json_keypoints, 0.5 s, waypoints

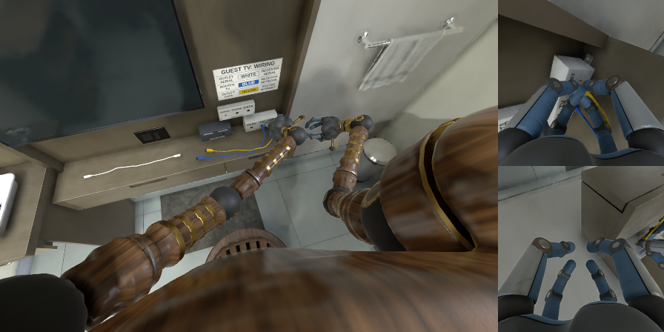R 650 -532 1, 54 46 -70, 59 39 71, 38, tips 0 -29 179, 29 0 179, 0 29 179, -29 0 179. L 711 -322 49, 77 4 -64, -23 -91 -34, 7, tips 0 18 176, 5 4 169, 0 -8 172, -14 -8 175. Base. Camera 95 -20 870, 44 -11 -89, -26 -97 0
{"right": {"points": [585.3, -587.2, 86.0, 633.0, -543.2, -19.0, 667.2, -520.8, 21.8], "thumb": [0.0, -28.8, 179.2], "index": [28.6, -0.1, 178.9], "middle": [0.0, 28.5, 178.9], "ring": [-28.5, -0.1, 178.9]}, "left": {"points": [618.7, -326.5, 125.5, 707.9, -334.2, 44.6, 714.1, -310.0, 53.5], "thumb": [0.0, 17.9, 176.3], "index": [4.5, 4.3, 169.3], "middle": [-0.1, -8.3, 171.9], "ring": [-13.7, -8.0, 175.2]}, "base": [0.0, 0.0, 0.000]}

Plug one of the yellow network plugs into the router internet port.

{"right": {"points": [585.4, -587.5, 85.6, 632.9, -543.5, -19.5, 667.3, -521.0, 21.6], "thumb": [0.0, -29.5, 179.1], "index": [28.9, 0.0, 179.1], "middle": [0.0, 28.9, 179.1], "ring": [-28.9, 0.0, 179.0]}, "left": {"points": [628.3, -330.1, 122.3, 720.3, -332.0, 44.6, 724.2, -313.6, 51.4], "thumb": [0.0, -9.9, 157.3], "index": [-19.2, 0.3, 149.3], "middle": [0.0, 21.6, 147.8], "ring": [23.1, 1.1, 145.2]}, "base": [0.1, 0.0, 0.000]}
